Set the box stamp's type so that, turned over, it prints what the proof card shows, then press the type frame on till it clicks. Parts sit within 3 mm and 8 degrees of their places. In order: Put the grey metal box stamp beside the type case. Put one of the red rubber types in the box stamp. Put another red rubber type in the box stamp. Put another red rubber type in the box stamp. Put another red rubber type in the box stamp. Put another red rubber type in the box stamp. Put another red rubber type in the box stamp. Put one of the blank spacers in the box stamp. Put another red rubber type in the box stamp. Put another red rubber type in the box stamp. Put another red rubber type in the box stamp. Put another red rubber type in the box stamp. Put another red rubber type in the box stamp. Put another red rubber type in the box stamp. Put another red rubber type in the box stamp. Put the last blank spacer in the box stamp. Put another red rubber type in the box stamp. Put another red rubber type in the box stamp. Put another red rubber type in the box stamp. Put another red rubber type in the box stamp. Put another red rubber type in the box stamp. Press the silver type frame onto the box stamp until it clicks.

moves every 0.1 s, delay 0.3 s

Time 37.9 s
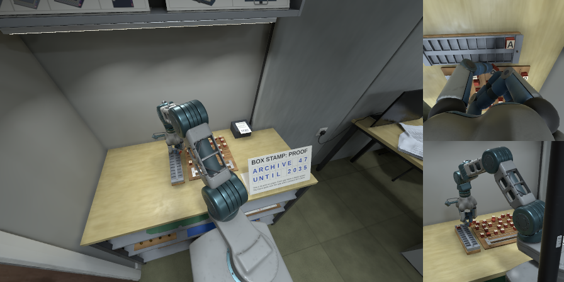C545 R452672399507600502560494579013t500484657i477500597m500516658r515500629e485574345

R486502500504522499500
R493503500502512500500
R498502501501505500500
hold
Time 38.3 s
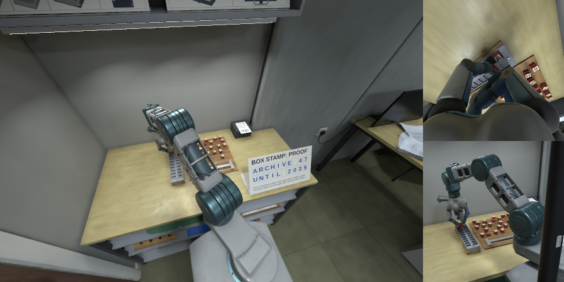C545 R442672400512599503594488533013t500484657i477500597m500516658r515500629e475581344

hold
hold
hold
R501506500501500498500
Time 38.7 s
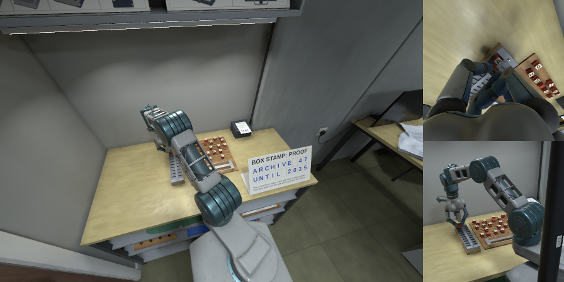C545 R441673400512599503596488526013t500484657i477500597m500516658r515500629e473583344

R500511500501500496500
R498512499
R498509499
R501506500499500505500
R503505501498500510500
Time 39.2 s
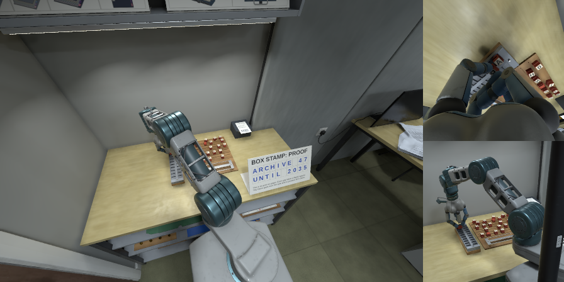C545 R441675400515599504595485526013t500484657i477500597m500516658r515500629e471584344

R504502502498500508500
hold
hold
hold
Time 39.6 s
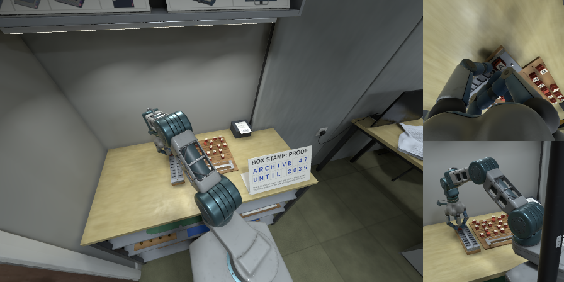C545 R441678400509600503596490526013t500484657i477500597m500516658r515500629e473583345

hold
Rt500496500m500504500
Rt500494500m500506500
Rt500493500m500507500
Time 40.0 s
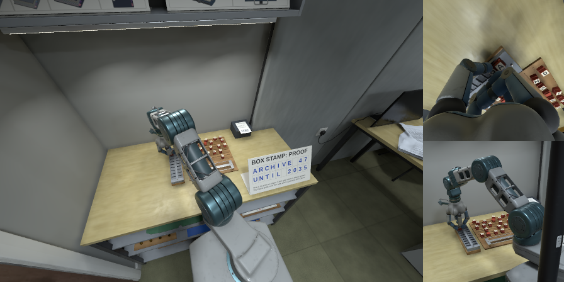C545 R441678400506600502596493526013t500484657i477500597m500516658r515500629e475583346

Rt500497500m500503500
Rt500501500m500499499
Rt500503500
Rm500498500
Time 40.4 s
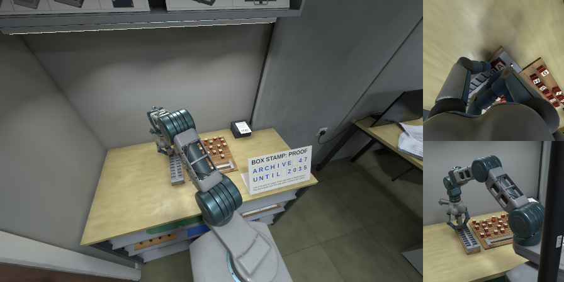C545 R441678400506600502596493526023t500479657i477500597m500521658r515500629e475583346

hold
hold
hold
R500495499
R501491499
